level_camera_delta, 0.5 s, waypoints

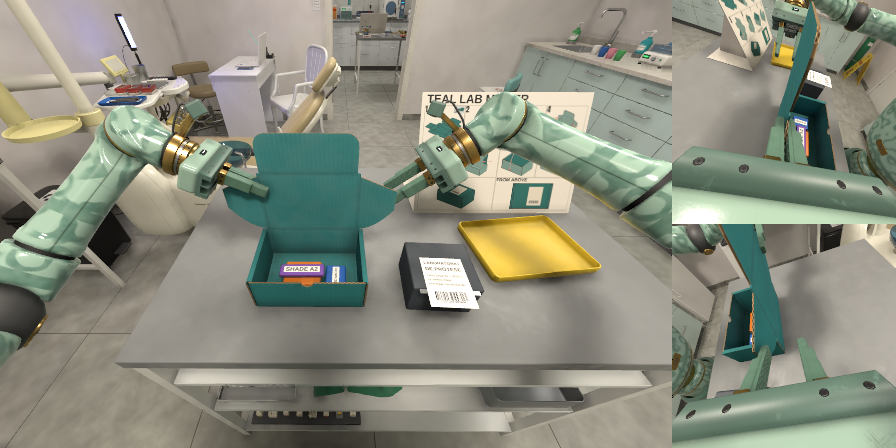R 112 284 400, -79 62 -5, -2 6 100, 38. L -138 265 380, 89 46 -1, 2 -5 -100, 3. Base. Head 0 43. Camera 1293, 0 68 73, 100 0 0

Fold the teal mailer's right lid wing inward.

R486498472500500500514 L500500500500500501501 B500500500 E502500
